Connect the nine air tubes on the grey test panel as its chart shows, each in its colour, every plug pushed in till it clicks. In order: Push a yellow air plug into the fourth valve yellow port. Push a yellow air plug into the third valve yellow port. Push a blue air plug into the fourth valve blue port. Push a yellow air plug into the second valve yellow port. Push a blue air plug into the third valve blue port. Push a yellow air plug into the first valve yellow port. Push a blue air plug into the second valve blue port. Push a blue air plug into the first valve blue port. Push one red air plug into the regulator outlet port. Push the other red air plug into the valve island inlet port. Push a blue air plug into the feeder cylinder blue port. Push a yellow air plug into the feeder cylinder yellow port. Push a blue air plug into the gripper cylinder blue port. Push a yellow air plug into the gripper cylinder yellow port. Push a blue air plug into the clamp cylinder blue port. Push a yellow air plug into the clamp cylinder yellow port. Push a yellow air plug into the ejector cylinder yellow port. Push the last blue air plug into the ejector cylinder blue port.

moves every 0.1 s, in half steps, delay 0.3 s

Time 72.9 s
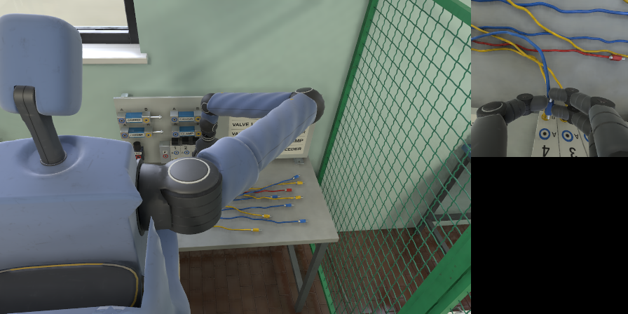C543 R484793555498599513401500485002t500486659i515508662m485514661e566661486

Rt500514492m500487493
hold
R499496498t500514491
hold
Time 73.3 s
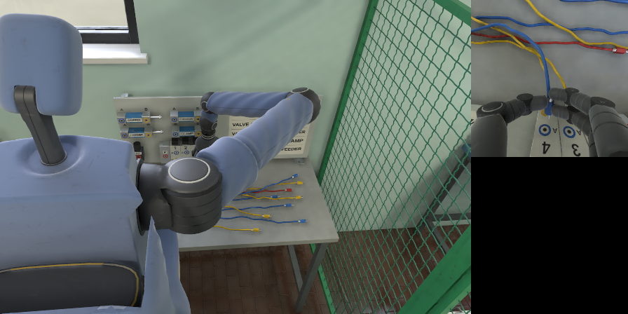C543 R483794558498599513401500485002t500486659i515508662m485514661e563662488

R499496498
hold
R499496498
hold
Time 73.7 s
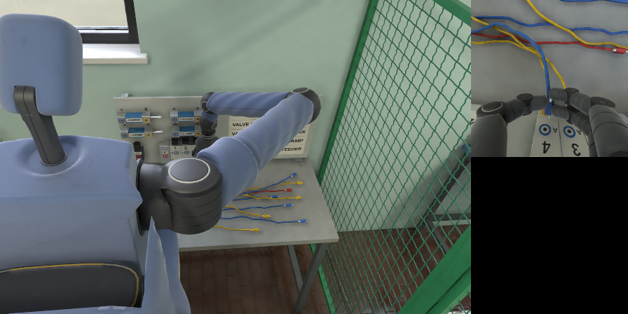C543 R483793558498599513401500485002t500486659i515508662m485514661e563662488

R499496498
hold
hold
R498496501
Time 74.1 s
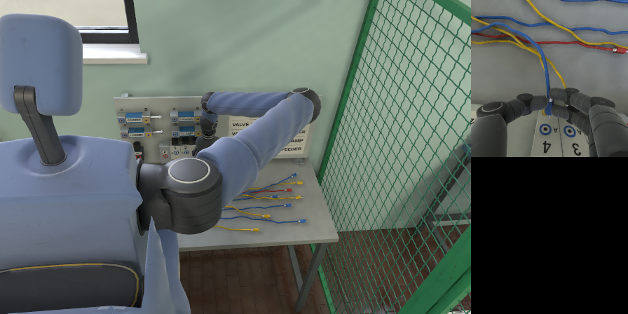C543 R484793558498599513401500485002t500486659i515508662m485514661e563662488

R497498514500502500500
R496498528499504498500
R498498531499506498500
R496496528
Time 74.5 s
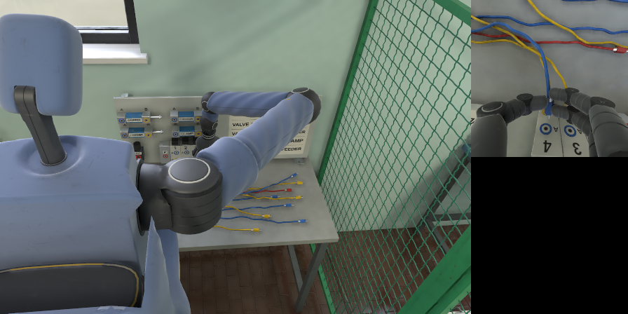C543 R484793559498599513401500485002t500486659i515508662m485514661e563662488

R496496521
R496496517
Rt500515491m500486492
R499496503t500517490i500484490m500484491
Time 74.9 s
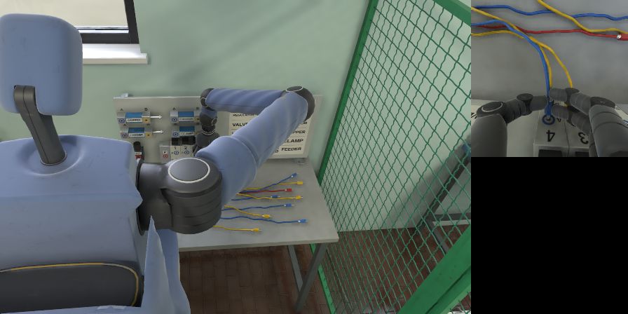C543 R483793566499599512401500489002t500486659i515508662m485514661e559663490

Rt500518488i500483489m500483490
Rt500519487i500482488m500482489
R499496503
R498496510e490496506
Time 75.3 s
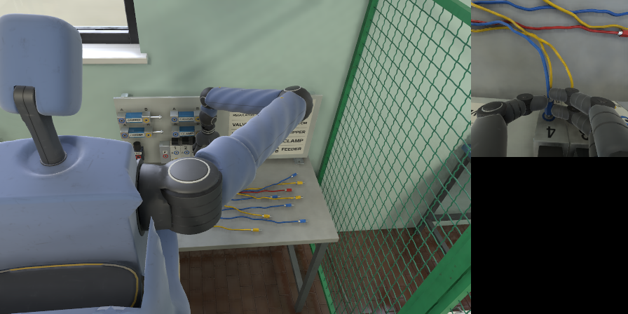C543 R483794568499599513401501488002t500486659i515508662m485514662e557663491

R495496515
R496494521
R497494523
R497494519
hold
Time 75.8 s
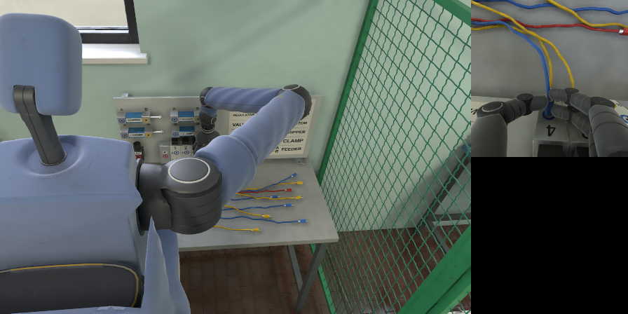C543 R483794569499599512401501488002t500486659i515508662m485514661e556663492

hold
R499494507t500517489i500485489m500484491
R499494498t500507495i500496494m500493495
R501494497t500495499i500509498m500504498
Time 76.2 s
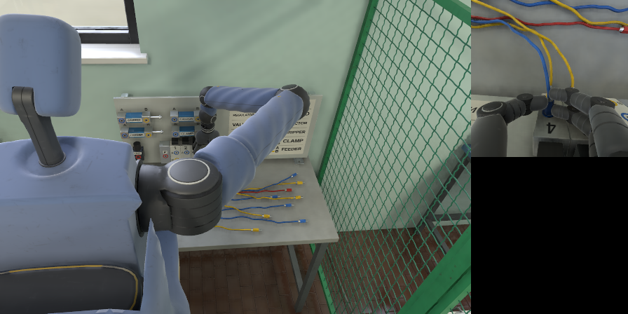C543 R483794570499599512401501488002t500486659i515508662m485514661e555663493

R499494498t500491500i500513498m500508499
Rt500490501i500512499m500508500
Ri500508500m500508501
Rt500498500i500503500m500505500
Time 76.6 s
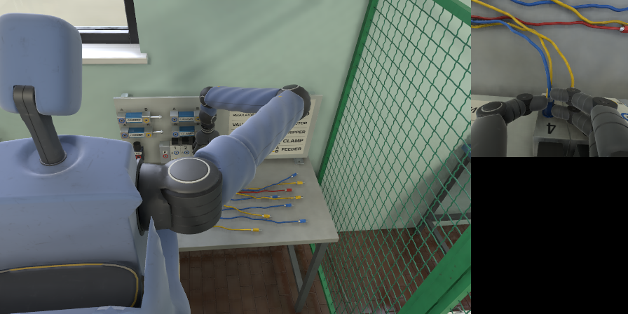C543 R483794570499599513401501488005t500485658i515512661m485515660e556663492

Ri500499500
Rt500501500i500499500m500499500
Rm500498500
R498498496
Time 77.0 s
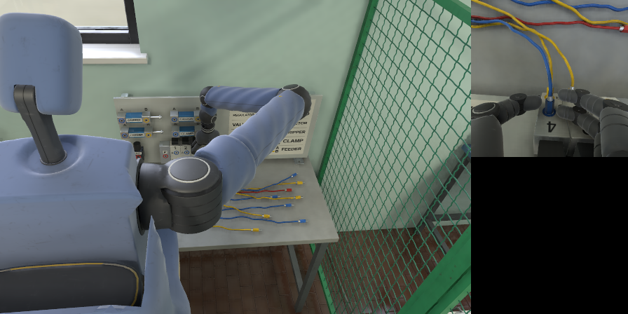C543 R483793570499599513401501488025t500476658i515523660m485524660e556663492

hold
Rm500499500
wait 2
R499482487
R498464475
R492454466500496500500
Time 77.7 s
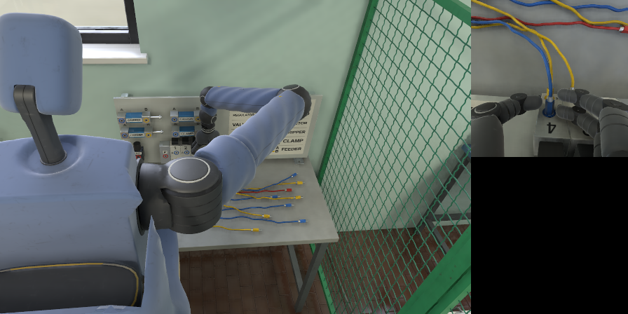C543 R483794570499599513401501488022t500477658i515522660m485522660e556663492

R483454459500490500500
R466472460500480500500
R449492465500470500500e485492511
R440506466499464498500
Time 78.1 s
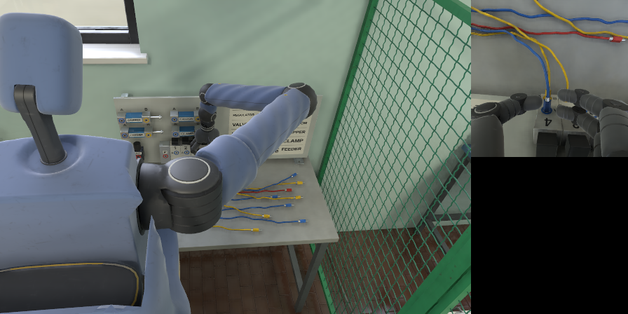C543 R482786564499599513401501486022t500477658i515522660m485522660e560660490

R440510466498462501500
R443518463498462501500
R446520464500464500500
R444522465501464502500
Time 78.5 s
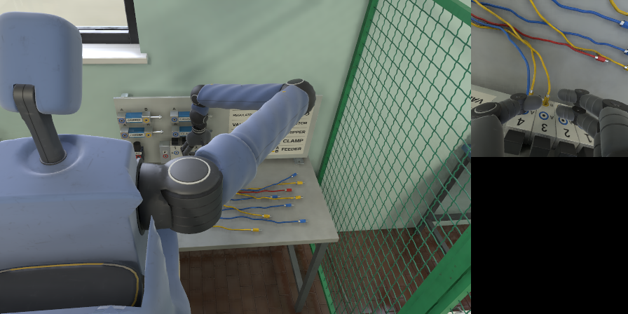C543 R471785556496599513407501463022t500477658i515522660m485522660e558657491

R442522466501464502500e475514513
R443522467501464502500e466508518
R443522467500464500500e469514515
R442522466498462501500e469520513
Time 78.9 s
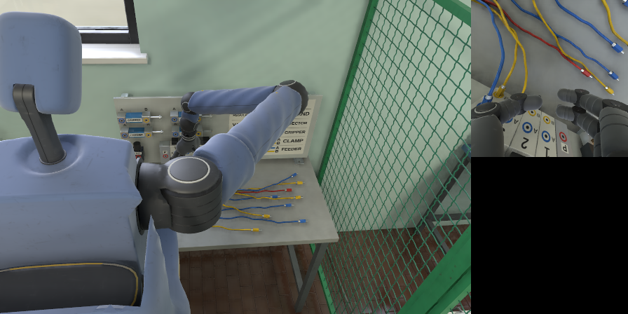C543 R459791549492599511421501438022t500477658i515522660m485522660e553660494

R442522466499462503500e467516514
R444524465501464502500e463516515
R445522467500464500500e461514516
R442522466500464500500e458512518
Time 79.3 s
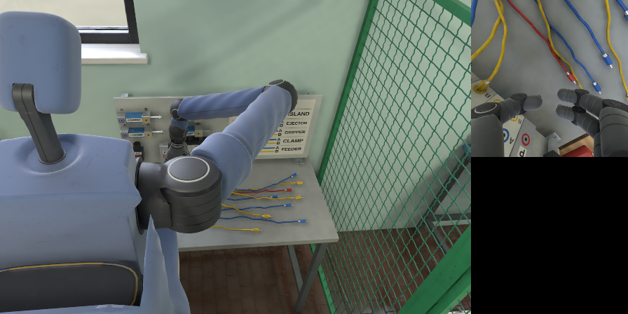C543 R446796541489599508443500418022t500477658i515522660m485522660e546662498

R443524467501464502500e457514516
R443522467501464502500
R445522467500464500500
R448522468500464500500
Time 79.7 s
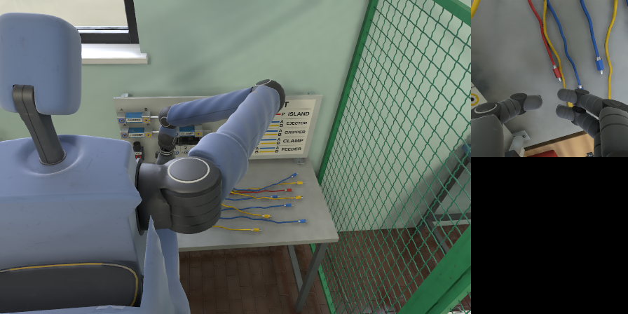C543 R434802534487599505468500405022t500477658i515522660m485522660e536665501

R452518472501468502500
R462514477501478502500
R476508484500486500500
R487502490500492500500
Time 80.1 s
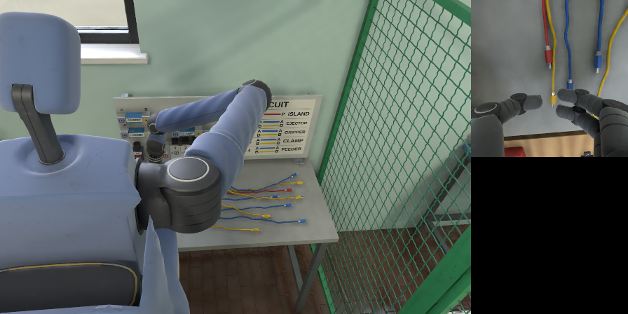C543 R422808527487599501495500400022t500477658i515522660m485522660e526668505

hold
hold
hold
R498510501
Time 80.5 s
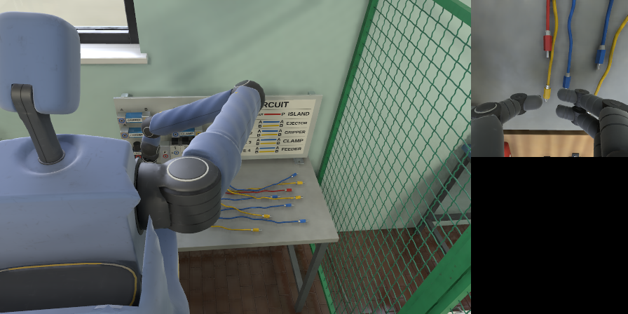C543 R417810524486599500505500400022t500477658i515522660m485522660e520669506

R496524502
R496530502e489518500
R497532503500502500500e485522500
R496530502e490524498
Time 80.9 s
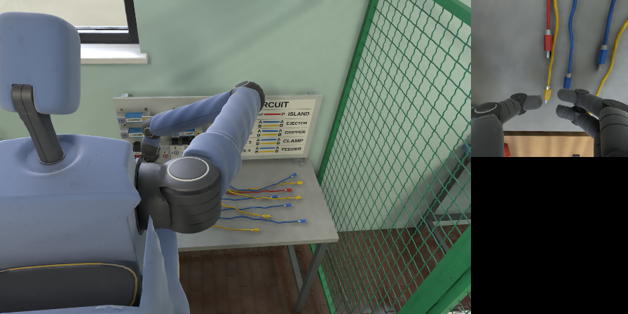C543 R417812525486599499505500400022t500477658i515522660m485522660e520670506

R497528499e492522497
R499524498e492520497
R499518498e497514497
R500518496
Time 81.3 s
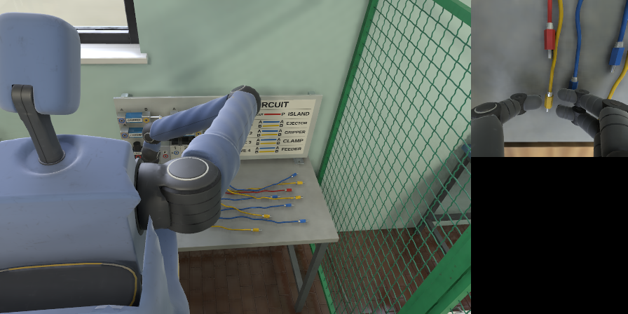C543 R417819525486599499504500400022t500477658i515522660m485522660e517674506

Ri500503504
Ri500504505
Ri500505506
hold
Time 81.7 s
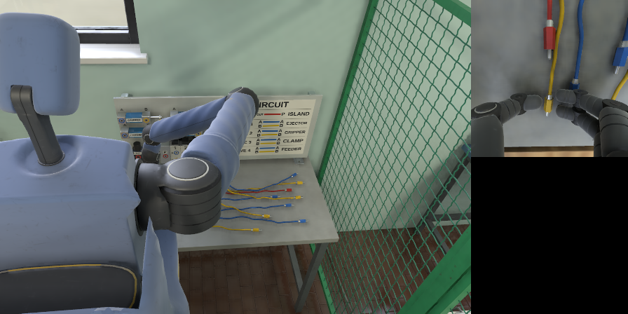C543 R417821525487599498504499400021t500477658i515519656m485522660e516676506

R500514496i500506507
Ri500506507
R500502496i500506507
R500488494i500507507
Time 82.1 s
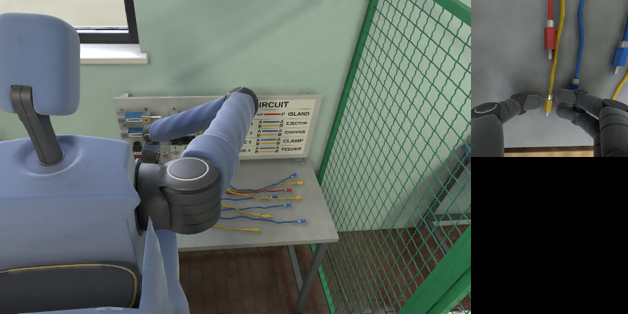C543 R417821526487599497504498400021t500477658i515519657m485522660e515676506

R496470495
R488452498i500502501
R478456500505500502500i500498497
R473474503i500496495
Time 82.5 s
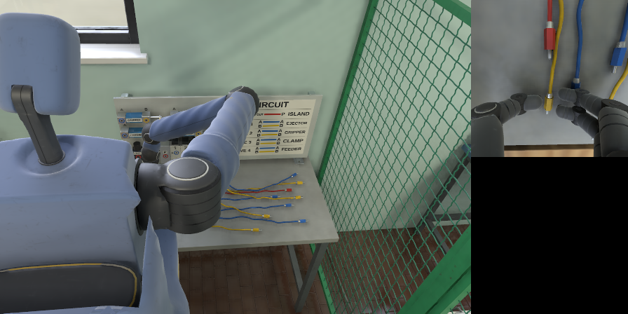C543 R417819525487599498504499400023t500477658i515525664m485522660e516675506

R479488502
hold
hold
hold
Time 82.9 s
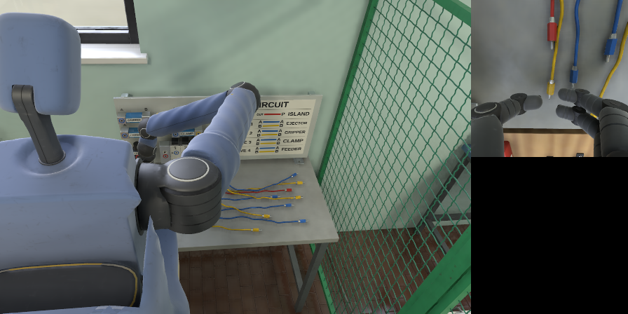C543 R413812526485599501504501400023t500477658i515522661m485522660e516671507

R499508498
R497522499
R497528499
R497530499497500499500e487518499
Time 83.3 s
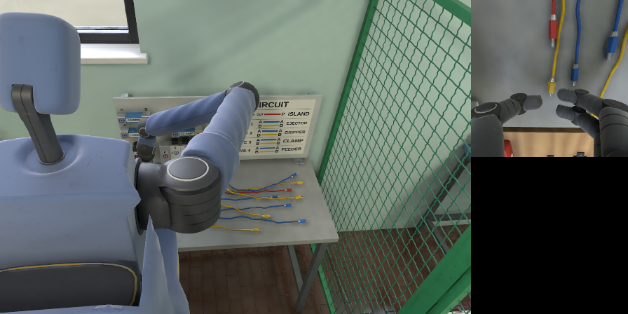C543 R412812526485599501504501400022t500477658i515522660m485522660e516671507

R497526499e487516499
R500522500e495514498
R509516496
R517510495
